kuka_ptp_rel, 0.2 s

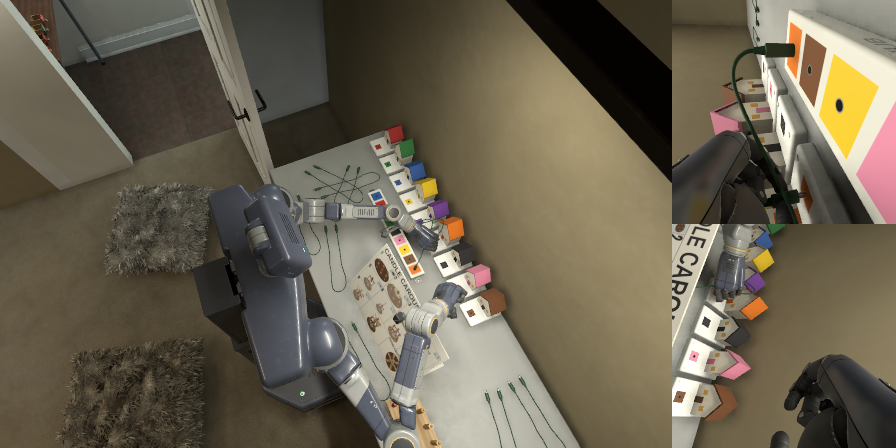R joints 67 78 -73 121 60 -66 -21, 497 -216 353, 56 -32 -76, 50 87 -1, 12, tips 17 28 106, 17 66 108, 6 44 74, -10 40 66, -21 39 60. L joints 31 36 -61 53 93 -30 -131, 650 98 40, 77 -4 -64, -1 100 -7, 1, tips 16 -34 106, 18 -56 108, 7 -45 63, -10 -43 56, -22 -42 51. Torso joints 618. Base. Camera 69 -425 1607, 14 43 -89, 93 -37 -3

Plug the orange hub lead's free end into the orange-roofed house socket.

R: PTP_REL {A1 0.05, A2 0.01, A3 0.04, A4 0.08, A5 0.03, A6 -0.03, A7 0.02}
R: GRIP(11.7)
L: PTP_REL {A1 -0.19, A2 2.68, A3 -1.54, A4 -1.48, A5 0.87, A6 -3.39, A7 5.52}
L: GRIP(0.0)
